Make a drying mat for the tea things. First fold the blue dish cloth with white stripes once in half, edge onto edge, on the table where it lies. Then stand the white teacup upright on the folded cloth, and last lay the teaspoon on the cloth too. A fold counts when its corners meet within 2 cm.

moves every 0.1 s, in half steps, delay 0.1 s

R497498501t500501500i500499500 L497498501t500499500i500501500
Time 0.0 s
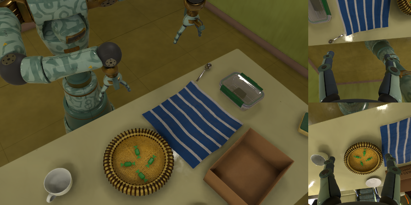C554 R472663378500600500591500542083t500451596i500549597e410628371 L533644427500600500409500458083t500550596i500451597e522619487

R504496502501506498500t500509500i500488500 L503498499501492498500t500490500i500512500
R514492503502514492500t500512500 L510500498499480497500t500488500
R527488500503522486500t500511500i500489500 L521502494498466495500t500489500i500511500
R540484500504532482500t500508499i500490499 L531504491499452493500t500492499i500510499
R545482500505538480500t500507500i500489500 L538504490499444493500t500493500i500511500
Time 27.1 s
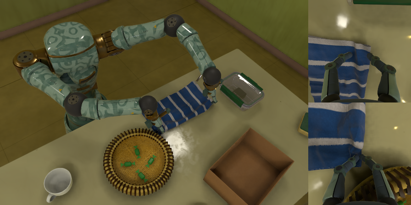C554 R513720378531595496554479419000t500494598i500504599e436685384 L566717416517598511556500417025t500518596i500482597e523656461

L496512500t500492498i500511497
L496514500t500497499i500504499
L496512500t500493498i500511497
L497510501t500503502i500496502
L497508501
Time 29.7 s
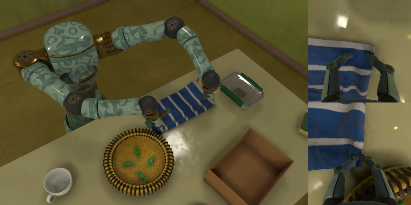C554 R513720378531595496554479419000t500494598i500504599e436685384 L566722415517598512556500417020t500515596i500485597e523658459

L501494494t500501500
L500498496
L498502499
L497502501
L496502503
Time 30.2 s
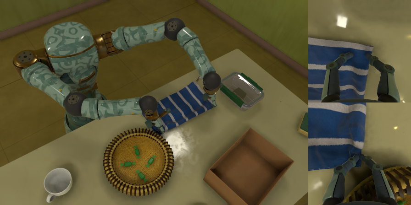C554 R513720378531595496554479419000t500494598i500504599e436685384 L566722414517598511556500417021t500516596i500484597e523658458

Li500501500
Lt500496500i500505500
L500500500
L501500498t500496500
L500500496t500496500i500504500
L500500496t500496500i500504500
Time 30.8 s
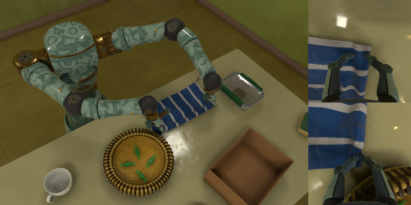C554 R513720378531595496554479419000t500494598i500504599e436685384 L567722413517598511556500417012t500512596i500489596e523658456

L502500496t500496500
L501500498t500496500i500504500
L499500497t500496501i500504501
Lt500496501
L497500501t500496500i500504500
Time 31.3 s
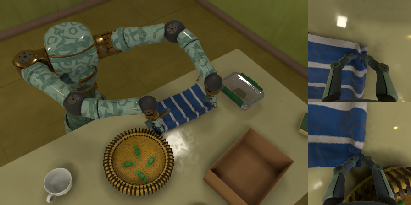C554 R513720378531595496554479419000t500494598i500504599e436685384 L568722412517598511556500417003t500506596i500492597e523659455

L497500501t500494500i500506500
R496494503 L497492501t500493499
R496488503 L496480503i500502499
R496478500 L496468503t500491496i500513495
R495468502 L496462503t500486491i500522488
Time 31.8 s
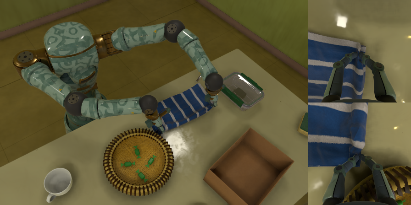C554 R513719378531595496554479419000t500494598i500504599e436683384 L568719412517598512556500417001t500503598i500491599e523657455

R495468502 L496466503t500482488i500528482
R496476503 L496474503
R496486503 L497484501i500527483
hold
hold
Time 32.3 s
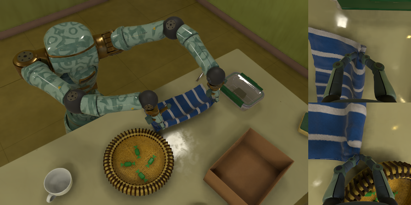C554 R513713378531595496554479419000t500494598i500504599e437681384 L568713412517598511556500417000t500503598i500492598e522655456

hold
R496484500499500497500 L496484503498500499500
R496466500498500495500 L494466504497500496500
R496448500495498491500e495470496 L493446505496500494500
R498432499492498489500 L494430504495500493500
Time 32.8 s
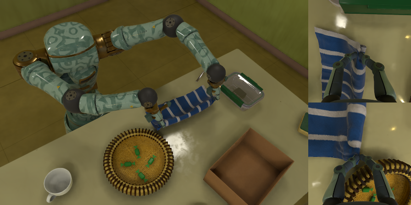C554 R513706378535594495554475420000t500494598i500504599e436677383 L568706412519598510556497417000t500503598i500492598e521653458

R498424499492498489500 L496422505493500492500
R498422499493498488500 L495422506493500492500
R496424498493498488500 L493424505495500493500
R496430498493498488500 L494428504495500493500
R497446501494498490500 L496444503495500496500
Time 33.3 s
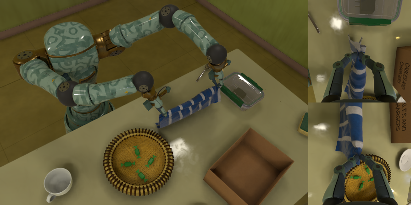C554 R514686377545588489552463423000t500494598i500504599e434667383 L567685413526596504555488418000t500503598i500492598e517645462

R497462501496500494500 L496464503497500496500
R497482501 L496482503
R496494503
hold
hold
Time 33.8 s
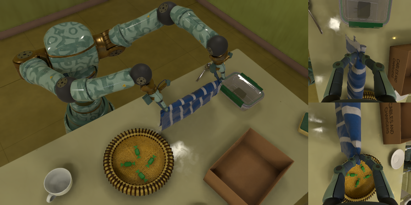C554 R514681377547587487551461423000t500494598i500504599e434665384 L567681413528596502555486418000t500503598i500492598e516644462

hold
hold
R496500500 L495498502
hold
L496498500
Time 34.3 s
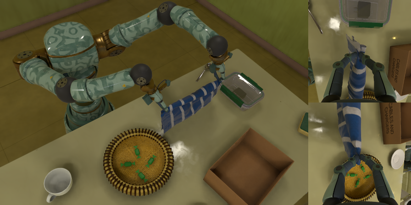C554 R514681377547587487551461423000t500494598i500504599e434665384 L567681413528596502555486418000t500503598i500492598e516644462

hold
hold
R495498502
hold
hold
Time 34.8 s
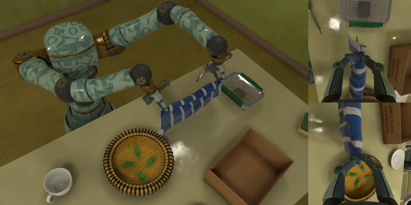C554 R514681377547587487551461423000t500494598i500504599e434665384 L567681413528596502555486418000t500503598i500492598e516644462

hold
hold
hold
hold
hold
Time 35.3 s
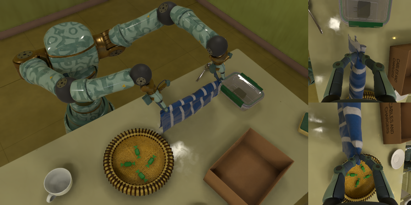C554 R514681377547587487551461423000t500494598i500504599e434665384 L567681413528596502555486418000t500503598i500492598e516644462

hold
hold
hold
hold
hold
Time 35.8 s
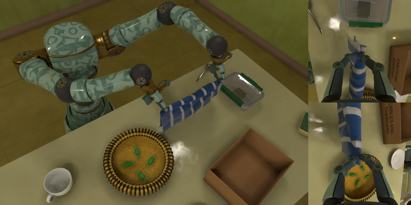C554 R514681377547587487551461423000t500494598i500504599e434665384 L567681413528596502555486418000t500503598i500492598e516644462

hold
hold
hold
hold
hold
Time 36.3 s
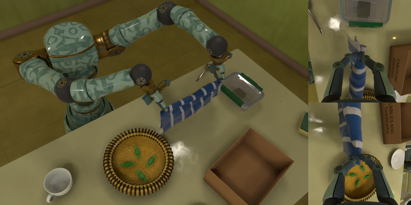C554 R514681377547587487551461423000t500494598i500504599e434665384 L567681413528596502555486418000t500503598i500492598e516644462

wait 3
R500500509501496498500 L497502514501498503500
R503500517502494496500 L498506526503496508500
R498502521502496496500 L494510530507498508500
R492506521 L485514531510500507500
R490506515 L483518525510500507500e508514511
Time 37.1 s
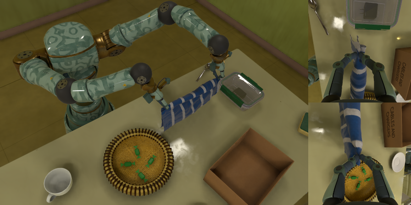C554 R515682381550586490553461425000t500494598i500504599e433666383 L566684419522597508557494418000t500503598i500492598e517645465

R495506511501498498500 L489520517508500506500
R498506508 L502522505505500503500
R502506505502500496500 L510522494504500502500
R504506506502500496500 L513522486
R504504506501498498500 L518524482
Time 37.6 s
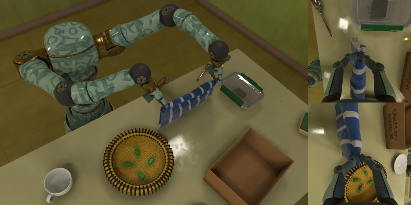C554 R515684382551585491552461425000t500494598i500504599e433668382 L568690419519597512557500418000t500503598i500492598e519648463

R503504508501498498500 L520524483
R505504509502498496500 L516524486500500500500
R504502506 L505520498
R502500505501500498500 L497514512
R501500507502500496500 L489512522
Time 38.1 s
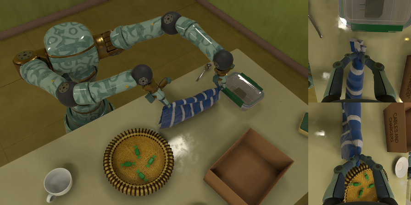C554 R517685384553584493553460425000t500494598i500504599e434669383 L572697417518598513557500418000t500503598i500492598e520651459

R502500505 L485516526
R502502505501498498500 L488518521
R504502506501498498500 L493520514
R504504506504498497500 L497522510
R504506506 L501522507
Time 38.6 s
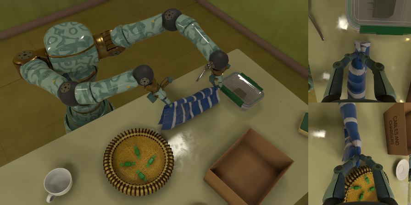C554 R519686385555583495553461425000t500494598i500504599e435670384 L570703421518597513557500418000t500503598i500492598e521653465

R500504504 L498512504
L497502501
hold
hold
hold
R496498503
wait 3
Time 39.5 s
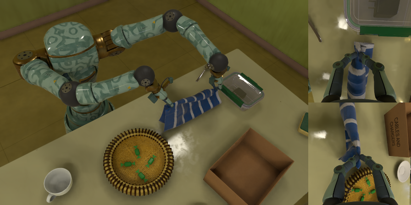C554 R520687386555583495553461425000t500494598i500504599e436671384 L571704421518597512557500418000t500503598i500492598e522654465

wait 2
R495496497 L496490498
R492494494497502501500e499490502 L495482493498500499500
R486490488496504503500 L494468486495500496500
R481486484496504503500 L495454482495500493500
R481484480497504505500 L494446477495500493500
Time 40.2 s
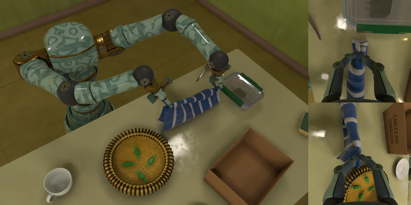C554 R518685383554584493552460424000t500494598i500504599e434668383 L570698418521597510557496418000t500503598i500492598e520651463

R481484480496504507500 L494442472492502494500
R483484480495504506500 L494440471492502494500
R485484481496504505500 L495442473492502494500
R487486485496504505500 L495452478494500495500
R491490491 L494464484495500496500
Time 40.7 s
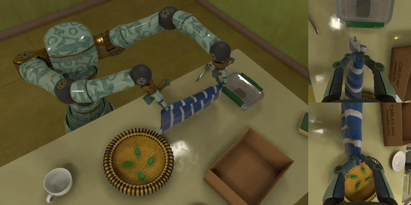C554 R514682377548587488551461424000t500494598i500504599e433665384 L570683410526596503556487418000t500503598i500492598e517646458

R493494496 L495480493
hold
hold
hold
hold
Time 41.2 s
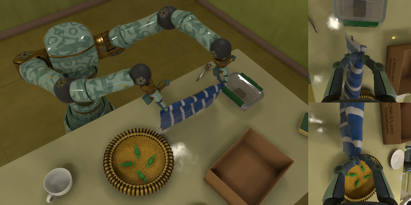C554 R514681377548587487551460424000t500494598i500504599e433665384 L570681409527596502555486418000t500503598i500492598e517645457

hold
hold
hold
hold
hold
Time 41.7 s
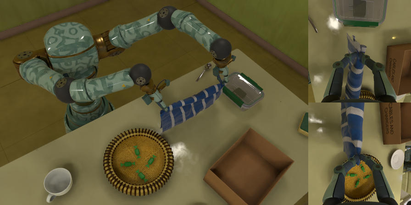C554 R514681377548587487551460424000t500494598i500504599e433665384 L570681409527596502555486418000t500503598i500492598e517645457

hold
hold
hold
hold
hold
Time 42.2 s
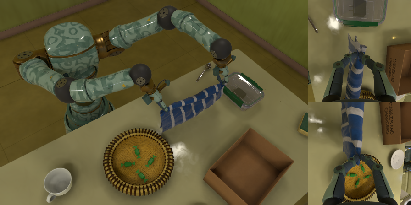C554 R514681377548587487551460424000t500494598i500504599e433665384 L570681409527596502555486418000t500503598i500492598e517645457

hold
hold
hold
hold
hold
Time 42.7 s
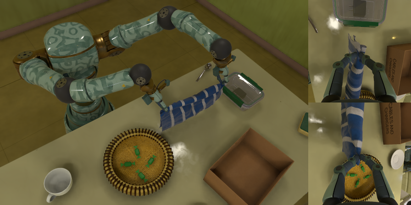C554 R514681377548587487551460424000t500494598i500504599e433665384 L570681409527596502555486418000t500503598i500492598e517645457

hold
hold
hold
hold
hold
